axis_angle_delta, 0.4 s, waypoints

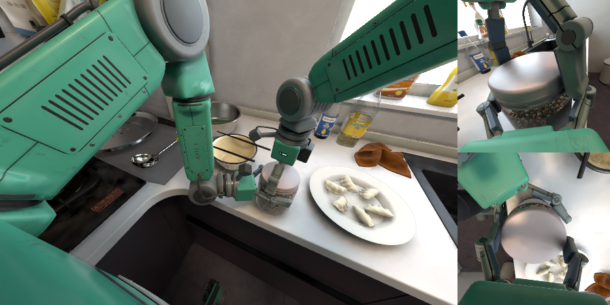R 425 21 935, 1 0 -100, 98 -21 1, 100. L 429 11 909, 49 -87 -6, -87 -49 -1, 106. Base. Head 24 40. Camera 120 34 1253, 70 31 -65, 41 -91 0

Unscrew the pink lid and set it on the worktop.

right position: -0.2 0.3 -0.4; rotation: 0.03 0.02 1.00 19.7; gripper: 9.0
left position: -0.1 -0.1 -0.1; rotation: -0.17 0.45 -0.88 1.1; gripper: 9.7
base: 0.0 0.0 0.0
